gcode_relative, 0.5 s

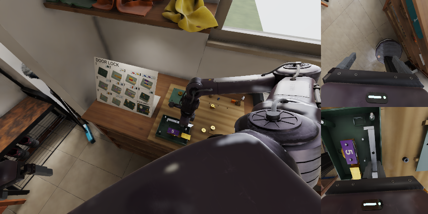R 326 -315 54, 0 0 -100, 65 -76 0, 13. L 333 310 264, 0 0 -100, 0 -100 0, 110. Base. Head -30 56. Camera 116 -36 697, 49 -28 -83, -50 -86 0

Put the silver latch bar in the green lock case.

T1 G91 G1 X0.0 Y0.1 Z-17.8 A0.0 B0.1 C0.0 S28.5
